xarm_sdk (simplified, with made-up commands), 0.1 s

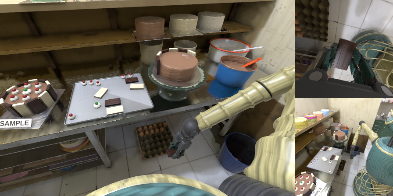R 395 -294 585, -3 26 -96, -99 11 6, 46. Base. Camera 128 -28 1352, 69 -23 -69, -32 -95 0
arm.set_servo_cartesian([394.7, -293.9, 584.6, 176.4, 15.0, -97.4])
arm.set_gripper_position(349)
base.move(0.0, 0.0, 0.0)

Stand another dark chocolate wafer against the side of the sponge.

arm.set_servo_cartesian([394.5, -293.6, 602.1, 176.4, 15.0, -97.4])
arm.set_gripper_position(305)
base.move(0.1, 0.0, 0.0)
